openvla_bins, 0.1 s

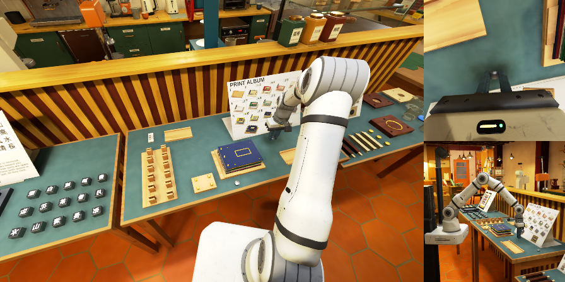R 322 -21 871, 0 66 75, -99 10 -9, 20. Base. Head 9 49. Camera 667, 0 -66 -75

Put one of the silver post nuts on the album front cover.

123 124 118 128 119 118 1 128 128 128 128 128
